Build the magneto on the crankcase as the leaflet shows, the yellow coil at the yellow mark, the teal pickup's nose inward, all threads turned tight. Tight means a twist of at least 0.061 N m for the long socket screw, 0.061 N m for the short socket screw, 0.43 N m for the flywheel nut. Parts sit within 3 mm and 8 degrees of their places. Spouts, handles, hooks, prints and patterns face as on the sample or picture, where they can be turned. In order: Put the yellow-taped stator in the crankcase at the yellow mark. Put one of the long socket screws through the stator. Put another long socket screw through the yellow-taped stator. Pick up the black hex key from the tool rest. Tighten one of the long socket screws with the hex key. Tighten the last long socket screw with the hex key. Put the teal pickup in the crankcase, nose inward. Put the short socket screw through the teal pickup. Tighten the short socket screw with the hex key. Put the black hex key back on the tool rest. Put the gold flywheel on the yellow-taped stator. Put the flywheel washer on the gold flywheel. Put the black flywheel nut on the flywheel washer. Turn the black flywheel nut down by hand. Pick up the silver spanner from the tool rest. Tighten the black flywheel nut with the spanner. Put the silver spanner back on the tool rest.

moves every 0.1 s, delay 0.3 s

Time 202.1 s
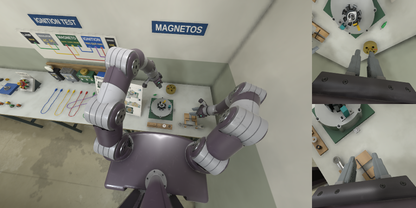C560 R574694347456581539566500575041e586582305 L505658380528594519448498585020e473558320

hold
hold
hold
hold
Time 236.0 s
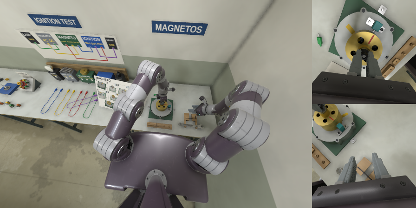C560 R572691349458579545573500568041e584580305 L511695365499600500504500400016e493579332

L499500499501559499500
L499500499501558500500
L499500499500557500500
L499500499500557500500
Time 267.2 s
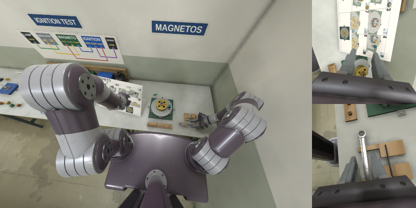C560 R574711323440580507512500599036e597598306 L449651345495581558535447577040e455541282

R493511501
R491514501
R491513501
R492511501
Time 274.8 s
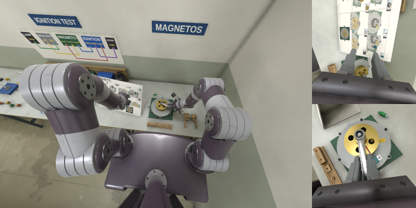C560 R526696357451580535555498583017e553585314 L449651345494581558535447577040e455541282

R497499495499508500500
hold
hold
hold
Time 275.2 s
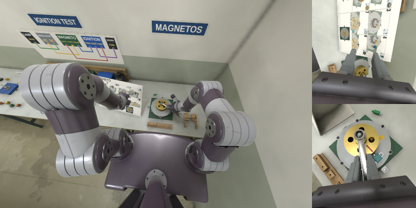C560 R525696355456580541566498575017e550584310 L449651345495581558535447577040e455541282

hold
R500499499500498501500
R501498501500494501500
R502497501500495500500
R501496500
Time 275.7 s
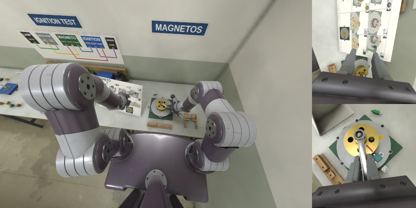C560 R525696355456580541566498575017e550584310 L449651345495581558535447577040e455541282

R500494499500499500500
R500491499
R501488498
R504486497500499500500
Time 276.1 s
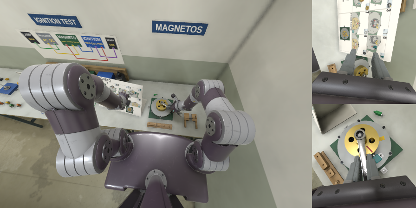C560 R525695356454580538562498579017e552583312 L449651345495581558535447577040e455541282

R512486490500496500500
R523490482500492500500
R535499472500488501500
R545508465499485501500
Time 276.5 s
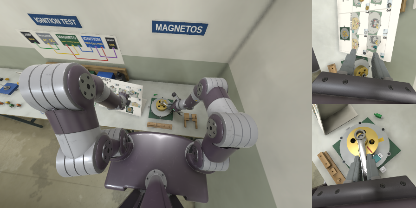C560 R528690354453580537560498580017e554578310 L449651345495581558535447577040e455541282

R549517461499483500500
R549523462499483500500
R546528463500483500500
R543531465500484500500
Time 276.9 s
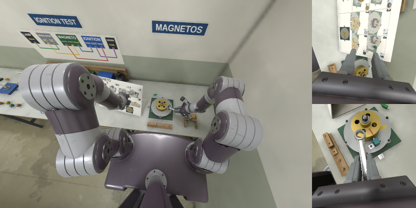C560 R545692341446580526542499591017e570580309 L449651345495581558535447577040e455541282

R537532470499485499500
R529531476499487499500
R518525485500491499500
R509517492500495499500
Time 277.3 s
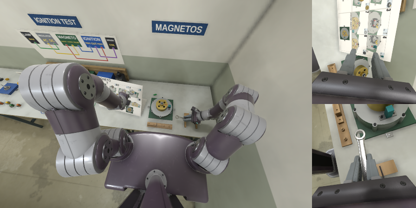C560 R562705328440579513521499598017e588592308 L449651345495581558535447577040e455541282

R503508496500497499500
hold
hold
hold
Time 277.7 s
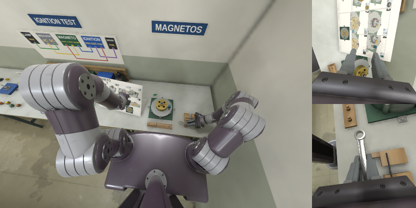C560 R568713324440580507511499599017e593600307 L449651345495581558535447577040e455541282

R500504499500500499500
R501509499500500498500
R501513499499501498500
R501514500
R501510500500500499500
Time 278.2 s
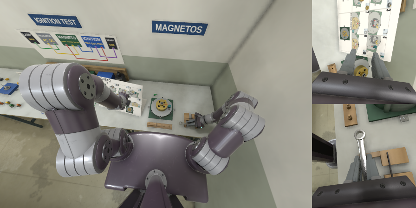C560 R568714324441580507511499599017e593601308 L449651345495581558535447577040e455541282

R501506499
hold
hold
R500499500
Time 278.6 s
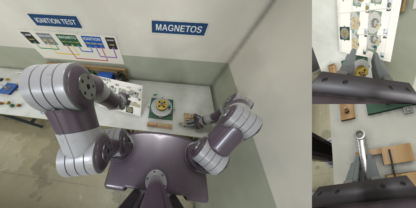C560 R568719324442581507511500599017e593605308 L449651345495581558535447577040e455541282

hold
R499499500500500500519
R499499499
hold
hold
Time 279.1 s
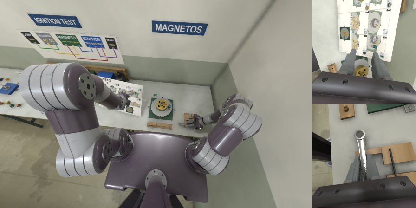C560 R568720324442581507511500599017e593606308 L449651345495581558535447577040e455541282

hold
hold
R501495499
R503489499
R507478499
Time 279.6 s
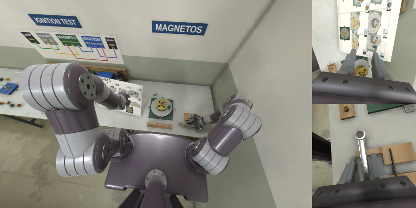C560 R568720324442581507512500599036e593606308 L449651345495581558535447577040e455541282

R510469498
R514461498
R516457497500500500500
R516456497
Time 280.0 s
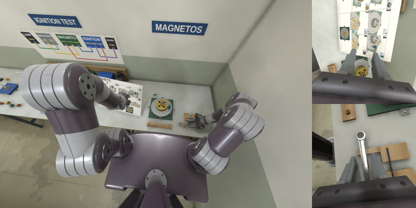C560 R571712323442581507512500599036e594598307 L449651345494581558535447577040e455541282

R515459497
R511468498
R507479499
R503489499
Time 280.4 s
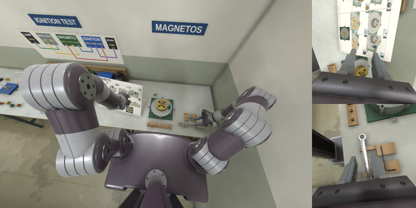C560 R578695322443582508512499599036e595583302 L449651345494581558535447577040e455541283

hold
hold
hold
hold
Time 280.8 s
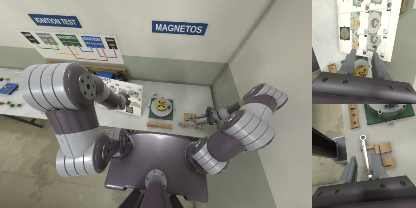C560 R580689322442581507512499599036e595578300 L449651345495581558535447577040e455541282

hold
hold
hold
hold
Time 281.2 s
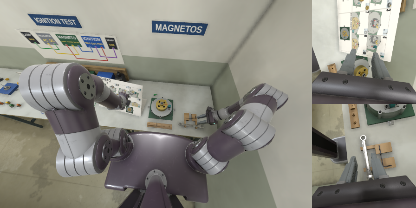C560 R580689322442581507512500599036e595578300 L449651345495581558535447577040e455541282

hold
hold
hold
